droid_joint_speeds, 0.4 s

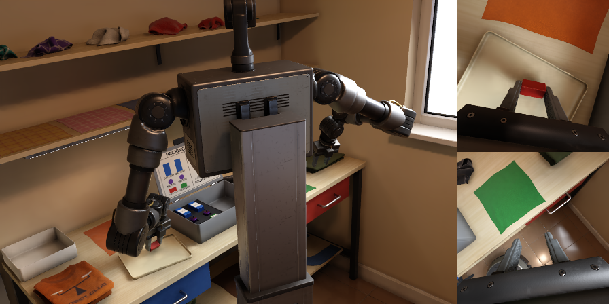R joints 0 62 -11 113 -62 -38 100, 427 -469 984, 43 0 -90, 0 -100 0, 46. L joints -11 23 -23 105 -1 -74 58, 364 296 816, 29 15 -95, 46 -89 0, 43. Torso joints 938. Base. Camera -1119 421 1746, 89 -27 -36, -32 -95 -7

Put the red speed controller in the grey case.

[-0.01, 0.01, 0.01, 0.01, 0.01, 0.00, 0.00, 0.58, 0.40, 0.35, -1.55, -0.14, 2.10, 0.40, -0.55, 0.67, 0.000, 0.000, 0.000, 0.000]
